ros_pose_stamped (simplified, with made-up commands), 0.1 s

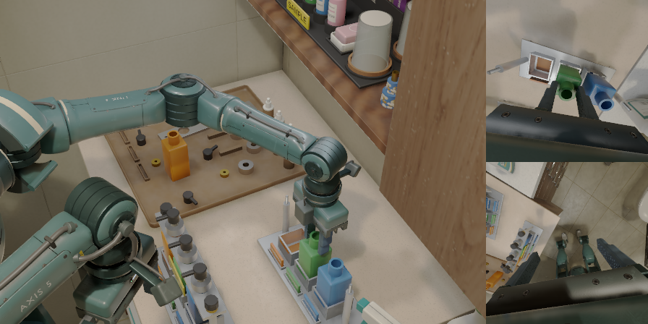R 416 -9 353, 0 0 -100, 0 -100 0, 110. L 548 406 126, 0 0 -100, 79 -61 -1, 36. Base. Camera 750 -380 1063, -30 67 -67, 92 39 -2
right_pose: {position: {x: 0.4164, y: -0.0091, z: 0.3530}, orientation: {x: -1.000, y: 0.000, z: 0.000, w: 0.000}}
right_gripper: {position: 0.1100}
left_pose: {position: {x: 0.5484, y: 0.4057, z: 0.1258}, orientation: {x: -0.898, y: -0.440, z: 0.002, w: 0.002}}
left_gripper: {position: 0.0361}
base: {forward: 0.0000, left: 0.0000, turn_left: 0.000}

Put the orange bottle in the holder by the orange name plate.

right_pose: {position: {x: 0.4163, y: -0.0091, z: 0.3531}, orientation: {x: -1.000, y: 0.000, z: 0.000, w: 0.000}}
left_pose: {position: {x: 0.5483, y: 0.4057, z: 0.1399}, orientation: {x: -0.898, y: -0.440, z: 0.001, w: 0.002}}
